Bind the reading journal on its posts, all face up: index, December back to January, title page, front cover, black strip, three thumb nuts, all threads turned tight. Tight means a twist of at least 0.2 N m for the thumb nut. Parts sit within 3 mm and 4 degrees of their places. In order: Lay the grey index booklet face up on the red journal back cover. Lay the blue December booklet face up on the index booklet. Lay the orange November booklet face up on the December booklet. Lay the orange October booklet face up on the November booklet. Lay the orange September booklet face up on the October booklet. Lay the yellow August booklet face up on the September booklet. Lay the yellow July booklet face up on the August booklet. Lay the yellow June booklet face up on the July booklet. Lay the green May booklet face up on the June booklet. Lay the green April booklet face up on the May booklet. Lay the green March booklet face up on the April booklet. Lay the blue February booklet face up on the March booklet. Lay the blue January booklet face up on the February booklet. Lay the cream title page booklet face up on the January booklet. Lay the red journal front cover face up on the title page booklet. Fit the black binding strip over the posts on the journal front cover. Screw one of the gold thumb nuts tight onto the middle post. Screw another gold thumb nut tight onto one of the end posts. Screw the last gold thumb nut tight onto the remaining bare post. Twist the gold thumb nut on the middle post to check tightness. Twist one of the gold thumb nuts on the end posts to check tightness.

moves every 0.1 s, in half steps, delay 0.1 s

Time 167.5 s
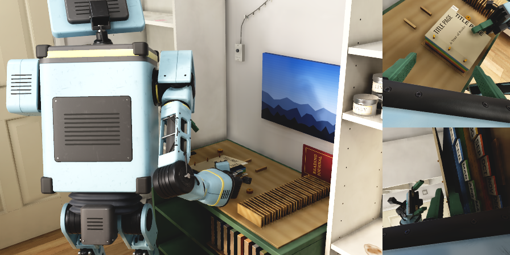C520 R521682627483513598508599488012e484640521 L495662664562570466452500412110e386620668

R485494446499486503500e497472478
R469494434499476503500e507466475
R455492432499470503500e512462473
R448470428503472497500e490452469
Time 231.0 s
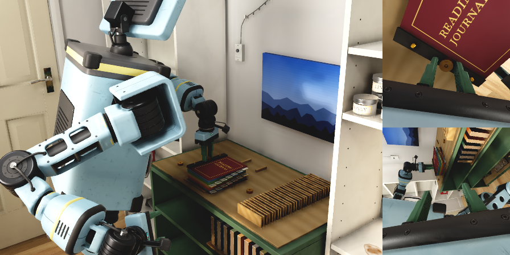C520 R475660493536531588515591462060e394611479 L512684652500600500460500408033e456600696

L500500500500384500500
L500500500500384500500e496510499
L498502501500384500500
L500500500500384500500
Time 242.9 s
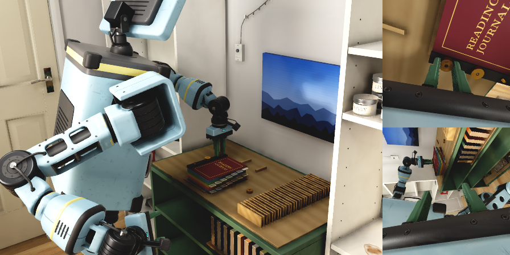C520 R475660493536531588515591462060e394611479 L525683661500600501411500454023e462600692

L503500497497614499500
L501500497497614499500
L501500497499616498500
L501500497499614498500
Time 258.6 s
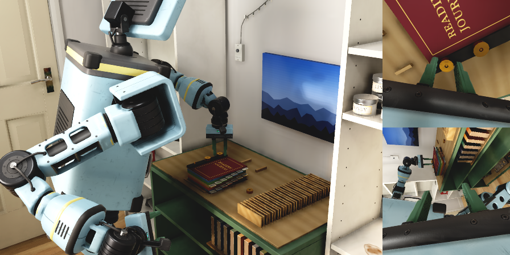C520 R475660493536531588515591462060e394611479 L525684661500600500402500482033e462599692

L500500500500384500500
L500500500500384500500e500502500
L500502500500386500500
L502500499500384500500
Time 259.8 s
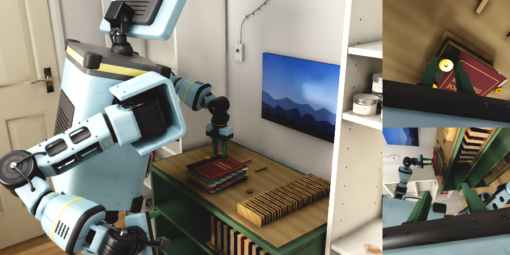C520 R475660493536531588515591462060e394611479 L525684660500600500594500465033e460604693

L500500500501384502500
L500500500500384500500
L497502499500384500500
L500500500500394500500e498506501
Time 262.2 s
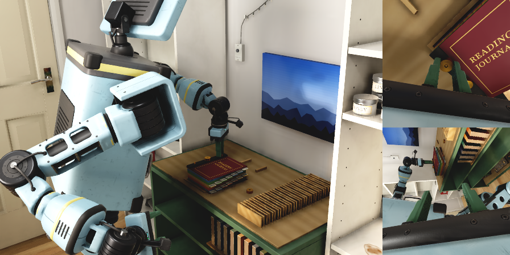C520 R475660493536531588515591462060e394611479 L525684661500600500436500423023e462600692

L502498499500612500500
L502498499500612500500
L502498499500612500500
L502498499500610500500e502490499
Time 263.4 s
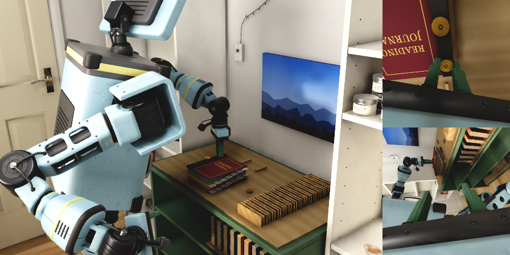C520 R475660493536531588515591462060e394611479 L525684661500600500508500600023e463597692

L501496497500566500500
hold
hold
hold
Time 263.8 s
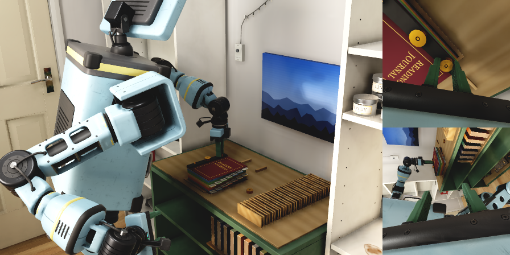C520 R475660493536531588515591462060e394611479 L525684661500600500537500593023e463597692

L501498497500472500510
L501498497500440500500
L500500500500412500500e500498500
L499502503500394500500
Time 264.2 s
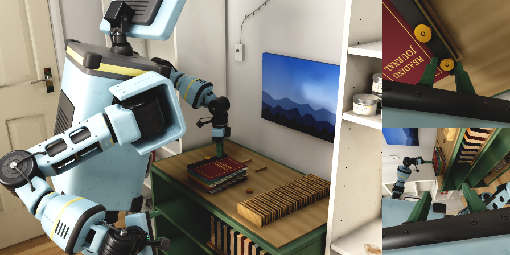C520 R475660493536531588515591462060e394611479 L525684660500600500498500600033e463597692

L501500502498388501500
L498502501498386501500
L498500501500386500500
L500500500500384500500e500500500
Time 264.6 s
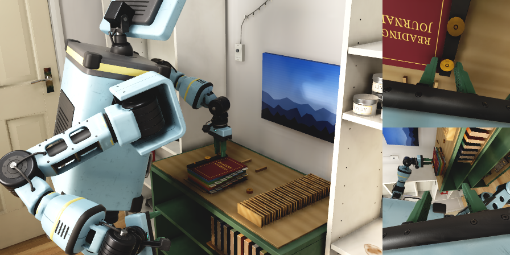C520 R475660493536531588515591462060e394611479 L525684660500600500423500564033e462598692

L500500500500384500500
L500500500500386500500
L500500500500384500500
L500500500500386500500
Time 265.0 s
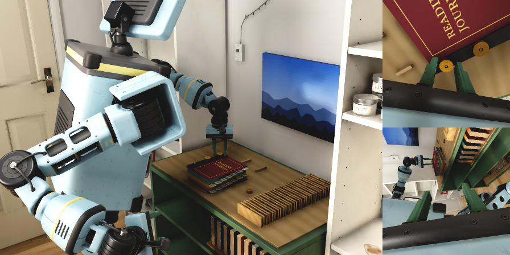C520 R475660493536531588515591462060e394611479 L525684660500600500401500483033e462599692

L500500500500384500500
L500500500500384500500e500502500
L500500500500384500500
L500500500500386500500
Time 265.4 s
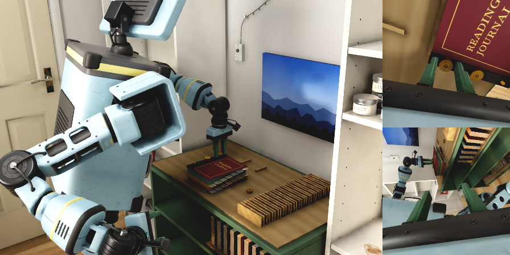C520 R475660493536531588515591462060e394611479 L525684660500600500449500414033e462600692

L498502501500384500500
L500500500500386500500
L500500500498386501500e500502500
L500500500500384500500
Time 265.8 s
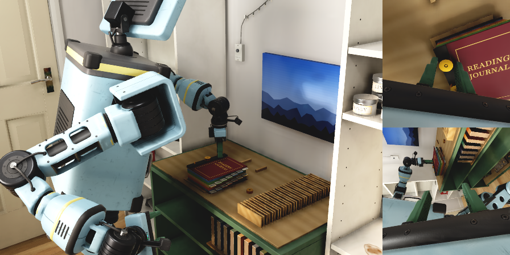C520 R475660493536531588515591462060e394611479 L525684660500600500522500403033e461602692

L500498500501384502500
L500500500501386502500
L502500499500386500500
L500500500500386500500
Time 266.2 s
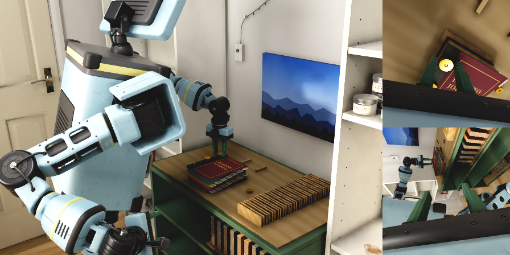C520 R475660493536531588515591462060e394611479 L525684661500600500589500454033e460604692

L498500501500386500500e498504501
L500500500500384500500
L500500500500384500500
L500500500500392500500
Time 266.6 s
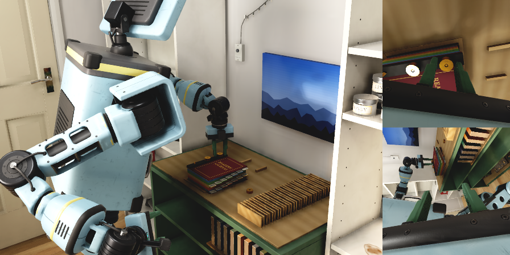C520 R475660493536531588515591462060e394611479 L525684660500600500593500538033e460606692

L500500500500432500500
hold
L500500500500496500500
hold
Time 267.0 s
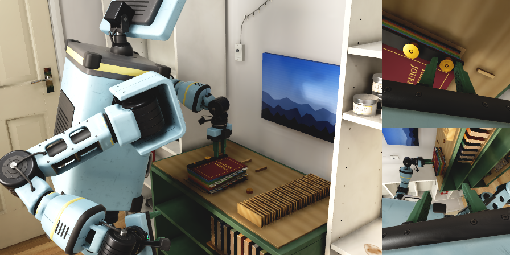C520 R475660493536531588515591462060e394611479 L525684660500600500570500572033e459607692

hold
L500500500500548500467e504490501
L500500500500594500500
L499500498500610500500
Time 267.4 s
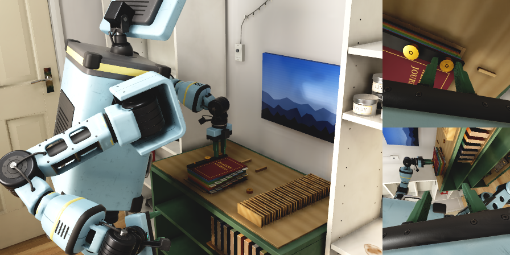C520 R475660493536531588515591462060e394611479 L525684661500600500584500554025e460605693

L499498498500612500500
L499498498500612500500
L499498498500612500500e506486498
L499498498500610500500
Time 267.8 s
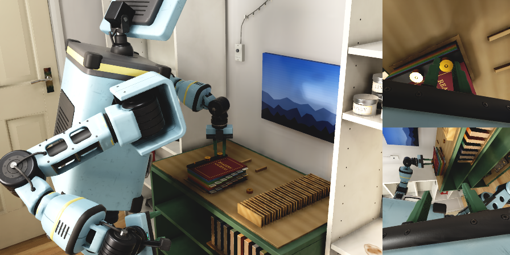C520 R475660493536531588515591462060e394611479 L525684661500600500593500464024e460604692

L499498498500612500500
L499498498500612500500
L501498497500614500500
L501498497500612500500e504488501
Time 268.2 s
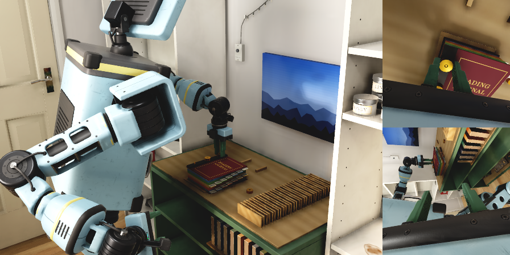C520 R475660493536531588515591462060e394611479 L525684661500600500544500410024e461602692

L499498498500610500500
L499498498500610500500
L499498498500612500500
L501498497500612500500
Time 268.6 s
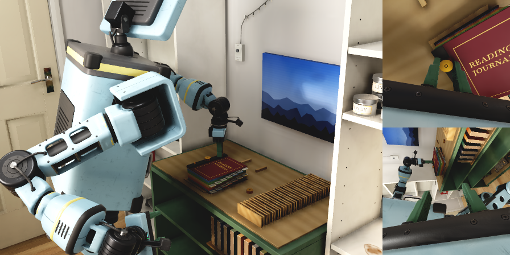C520 R475660493536531588515591462060e394611479 L525684661500600500453500412024e462601692

L501498497500612500500e504488499
L502498499500612500500
L502498499498612501500
L502498499497612499500
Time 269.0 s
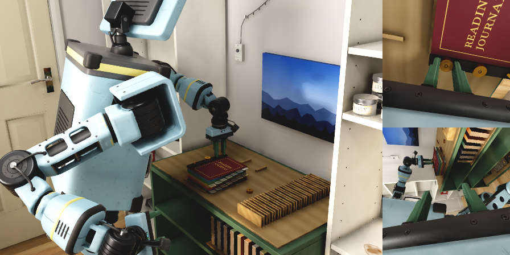C520 R475660493536531588515591462060e394611479 L525684661500600501406500466024e462599692

L500498500499610498500
L501498502500610500500e504488499
L503498501500612500500
L503498501501614497500
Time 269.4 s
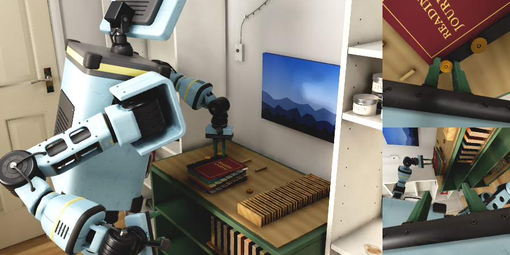C520 R475660493536531588515591462060e394611479 L525684660499600500417500556023e463598692

L503498501501612497500
L502498499499612498500
L502498499500612500500
L502498499500612500500e504490499
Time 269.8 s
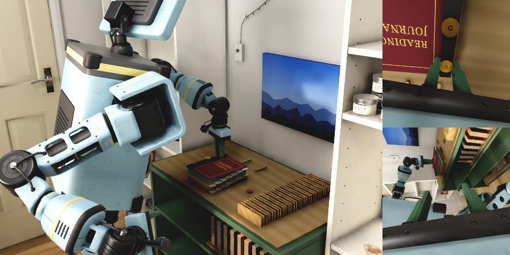C520 R475660493536531588515591462060e394611479 L525684661500600500486500599023e463598692

L504498499499604498500
L503496497499566498500
L503496497500524500500
hold
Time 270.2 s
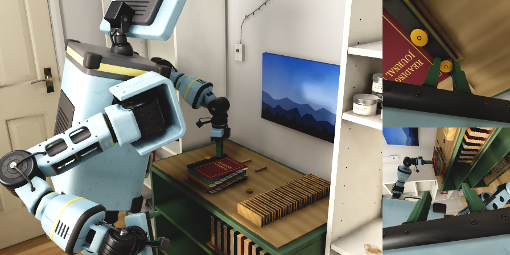C520 R475660493536531588515591462060e394611479 L525684661500600500535500594023e463596692

hold
L503498497499472498510
L503498497499442498500
L497502499500414500500
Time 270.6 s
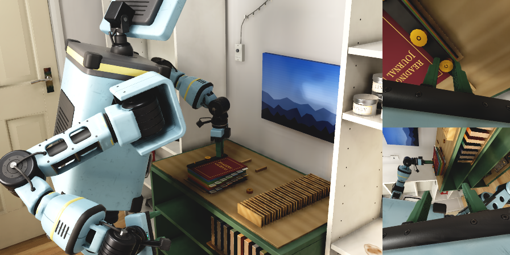C520 R475660493536531588515591462060e394611479 L526684660500600500522500598033e463597692

L498502501500394500500e498502501
L499500503500386500500
L500500500500386500500
L500502500498386501500
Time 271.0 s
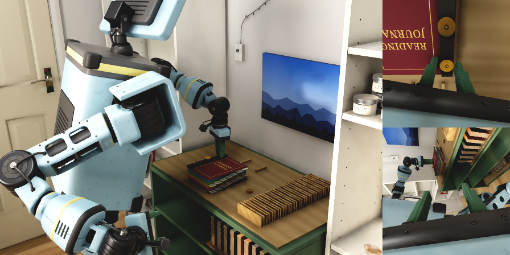C520 R475660493536531588515591462060e394611479 L525684660500600500438500578033e463598692

L500500500500386500500e498502501
L500500500500386500500
L500498500500386500500
L498500501500384500500
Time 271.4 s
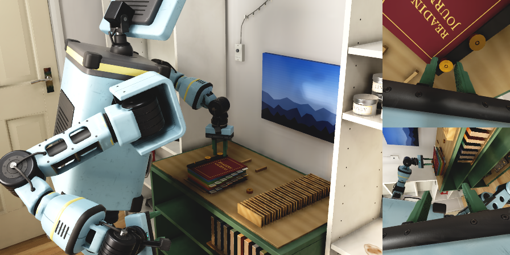C520 R475660493536531588515591462060e394611479 L525684660500600500401500515033e462599692

L500500500500386500500e500502500
L500500500500386500500
L500500500500384500500
L500500500500384500500
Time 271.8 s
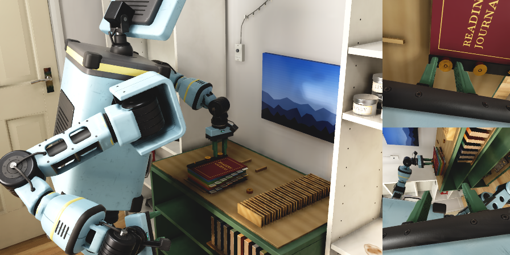C520 R475660493536531588515591462060e394611479 L525684660500600500425500434033e462600692

L500500500500386500500
L502500499500384500500e498502501
L500500500500384500500
L500500500500384500500
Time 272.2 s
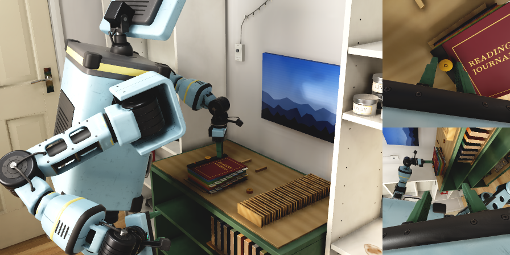C520 R475660493536531588515591462060e394611479 L525684660500600500502500400033e461601692

L498500501500386500500
L500500500500386500500
L500500500500384500500e500504500
L500500500500384500500
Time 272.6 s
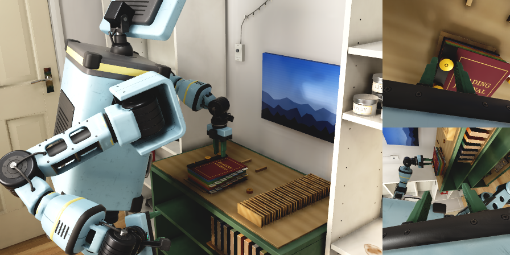C520 R475660493536531588515591462060e394611479 L525684661500600500583500445033e461603692

L500500500500386500500
L500500500500386500500
L500500500498386501500e497506499
L500500500500384500500
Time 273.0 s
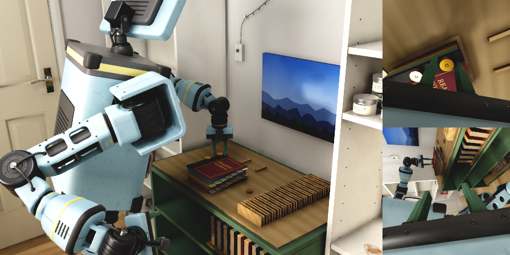C520 R475660493536531588515591462060e394611479 L525684660500600500599500517033e460605692

L500500500501392502500
L499502498501432502500
L500500500500476500500
L500500500
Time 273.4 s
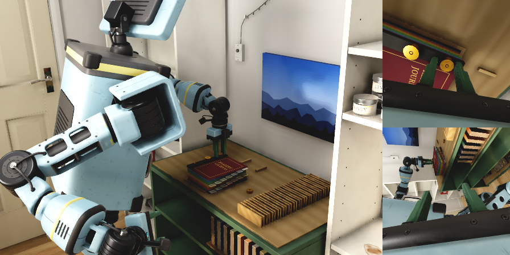C520 R475660493536531588515591462060e394611479 L525684660500600500570500572033e459606692

hold
L500500500500508500467
L500500500500548500500
L499500498500590500500
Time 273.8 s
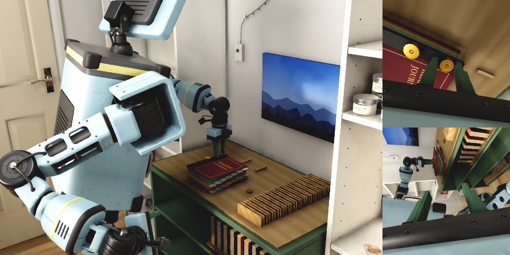C520 R475660493536531588515591462060e394611479 L525684661500600500574500567025e459606692

L499500498500608500500e505486503
L499500498500612500500
L499500498500612500500
L499500498500606500500
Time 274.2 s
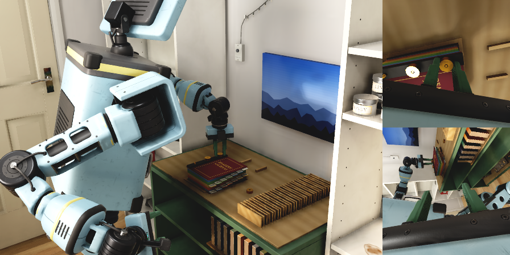C520 R475660493536531588515591462060e394611479 L525684661500600500599500483025e460604692

L499500498500582500500
L499498498498554501500
L499498498498540501500
L499498498500538500500
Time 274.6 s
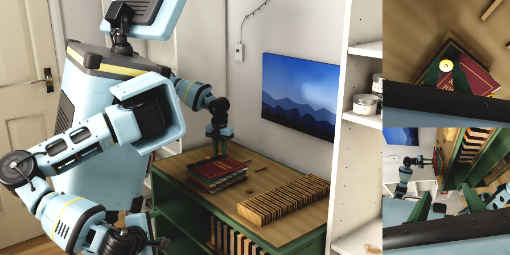C520 R475660493536531588515591462060e394611479 L525684661500600500582500443025e461604692

L499498498500538500500e504490499
L499498498500538500500
L499498498500538500500
L499498498500536500500
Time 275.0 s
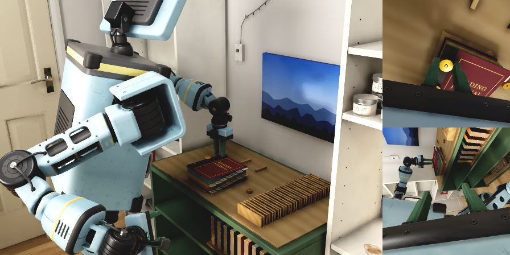C520 R475660493536531588515591462060e394611479 L525684661500600500563500422025e461602692

L499498498500538500500
L499498498500538500500
L499498498500538500500
L499498498500538500500
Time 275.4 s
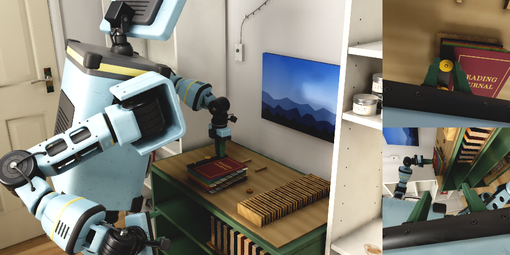C520 R475660493536531588515591462060e394611479 L525684661500600500536500407025e461602692

L499498498500538500500
L499498498500538500500
L499498498500538500500
L499498498500538500500
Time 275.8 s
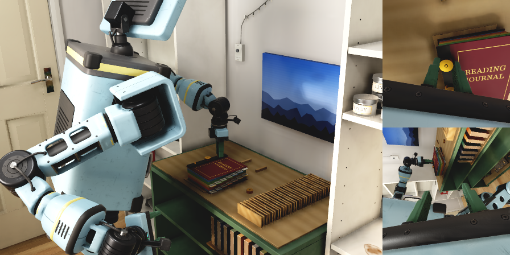C520 R475660493536531588515591462060e394611479 L525684661500600500512500401025e461602692

L499498498500536500500
L499498498500542500500
L499498498500568500500e504490499
L499498498500596500500
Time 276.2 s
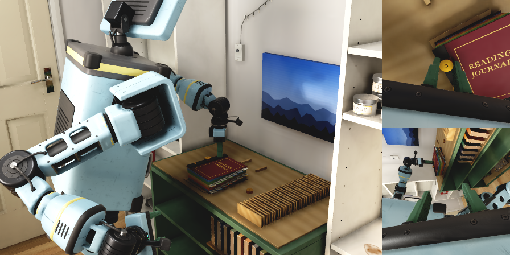C520 R475660493536531588515591462060e394611479 L525684661500600500481500402025e462601692

L499498498500610500500
L499498498500614500500
L499498498500612500500
L499498498500612500500e504488499
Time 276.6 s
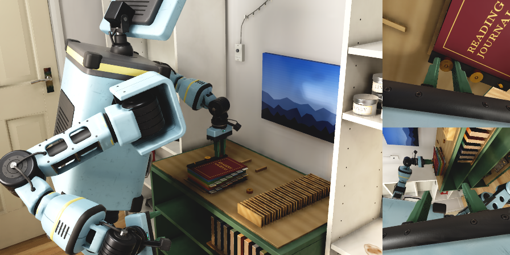C520 R475660493536531588515591462060e394611479 L525684661500600500416500446025e462600692

L499498498500614500500
L500498500500612500500
L500500500500496500500
hold
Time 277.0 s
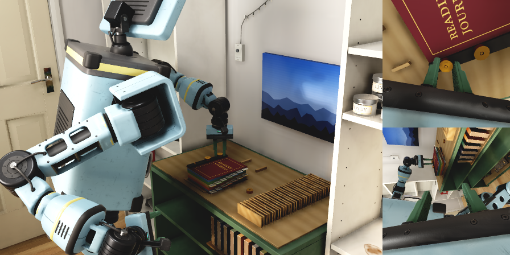C520 R475660493536531588515591462060e394611479 L525684660500600500400500506025e462599692

hold
hold
hold
L500500500500532500500
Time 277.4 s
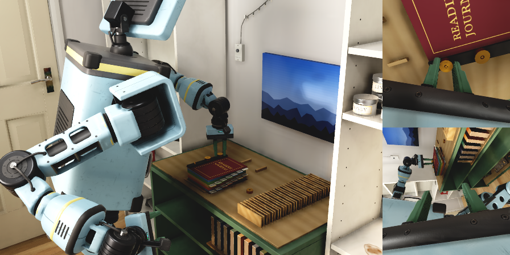C520 R475660493536531588515591462060e394611479 L525684660500600500400500494025e462599692

L500500500500566500500
L500500500500580500500e504490499
L500500500500580500500
L500500500500582500500
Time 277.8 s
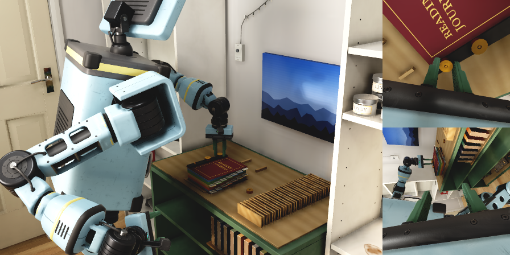C520 R475660493536531588515591462060e394611479 L525684660500600500408500538025e463598692

L502500499500574500514
L502500499500546500500
L500500500500520500500
hold
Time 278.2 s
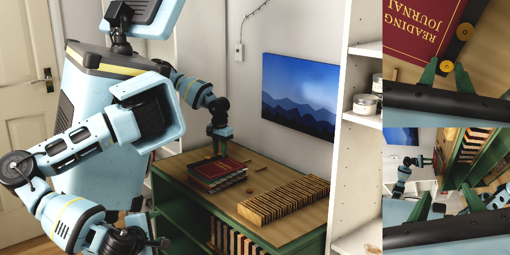C520 R475660493536531588515591462060e394611479 L525684660500600500432500574039e463598692

L500496500
L501480497
L507464487500494500500
L520470458500466500500
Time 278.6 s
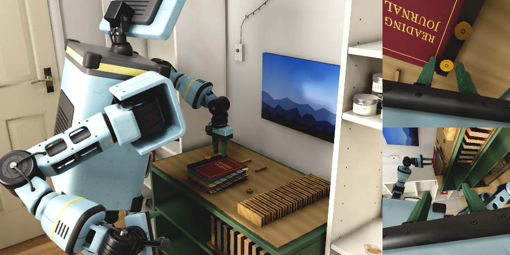C520 R475660493536531588515591462060e394611479 L526680659500600500431500573039e463596692

L534484428500434500500
L541496411500420500500
L543498411500418500500e557506442
L542500413498418501500e556506438
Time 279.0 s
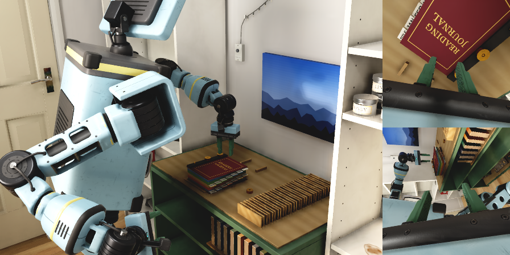C520 R475660493536531588515591462060e394611479 L533678645500600500406500534039e474597682

L542500413500416500500
L541500411500416500500
L541500411500418500500
L540512414500418500500
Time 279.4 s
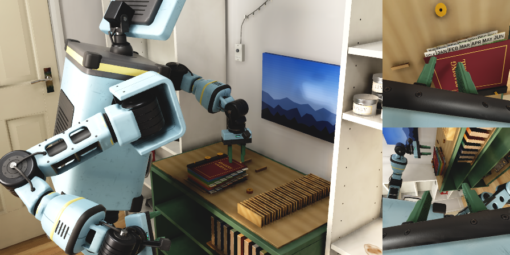C520 R475660493536531588515591462060e394611479 L543678626500600500404500473039e485600666

L537524419500418500500
L527538441500418500500
L519546460499424498500
L509534481499452498500
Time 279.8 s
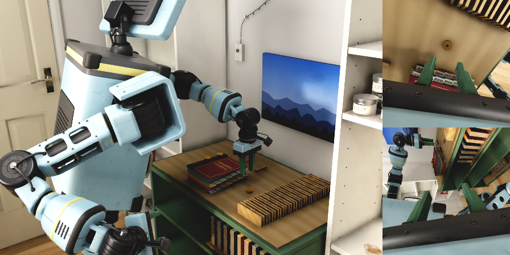C520 R475660493536531588515591462060e394611479 L550686609499600500443499418039e491606651

hold
L501500502502498499500
hold
L502498499500500500500
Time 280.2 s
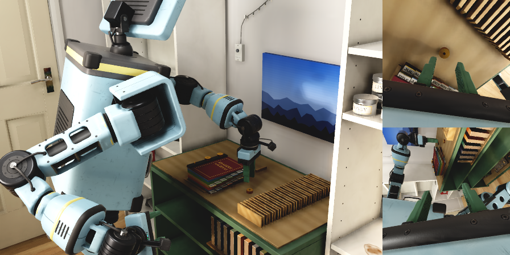C520 R475660493536531588515591462060e394611479 L550687609500600500449500414039e491607650

hold
L501504502
L501522504
L502542508
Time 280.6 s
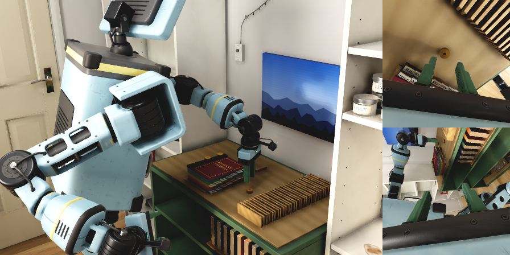C520 R475660493536531588515591462060e394611479 L551688609500600500449500414039e491608649

L502556506
L499556503
L499542498
L500524500500500500462
